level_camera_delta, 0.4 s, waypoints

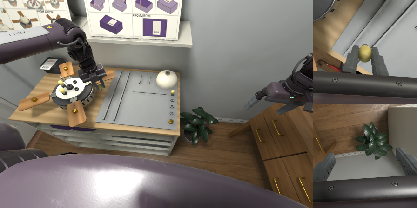R 420 405 238, 0 100 0, -98 0 18, 110. L -304 498 436, 0 100 0, 89 0 46, 22. Base. Head 10 57. Camera 1496, 0 84 54, 100 0 0

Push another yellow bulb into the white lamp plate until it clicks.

R500500500 L385508518500485500478 B500500500
